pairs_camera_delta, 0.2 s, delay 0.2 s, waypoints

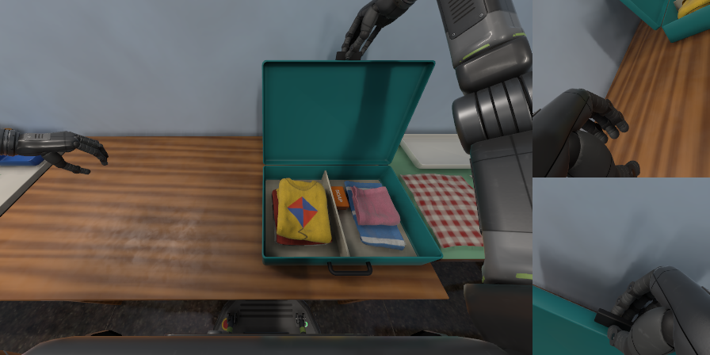R 227 -346 493, -34 63 70, 0 -75 67, 9, tips 16 36 123, 21 60 125, 4 61 124, -13 60 121, -28 61 109. L -505 -35 520, 17 51 84, -79 58 -20, 36, tips 15 -21 124, 21 -72 125, 4 -72 125, -13 -73 122, -28 -74 110. Base. Head 0 48. Camera 589, 0 -62 -78

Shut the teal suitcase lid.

R: position x=+0 y=+15 z=-22 rotation rx=+2.8 ry=-0.2 rz=+0.2 grip=-9 thumb thumb_x=+1 thumb_y=+9 thumb_z=-3 index index_x=-1 index_y=-7 index_z=-2 middle middle_x=+0 middle_y=-1 middle_z=+0 ring ring_x=+0 ring_y=-2 ring_z=+0 little little_x=+0 little_y=+0 little_z=+0 | L: position x=-1 y=+0 z=+0 rotation rx=+0.0 ry=+0.1 rz=+0.2 grip=+1 thumb thumb_x=+0 thumb_y=+0 thumb_z=+0 index index_x=+0 index_y=+0 index_z=+0 middle middle_x=+0 middle_y=+1 middle_z=+0 ring ring_x=+0 ring_y=+0 ring_z=+0 little little_x=+0 little_y=+0 little_z=+0 | base forward=+0 left=+0 turn_left=+0.0
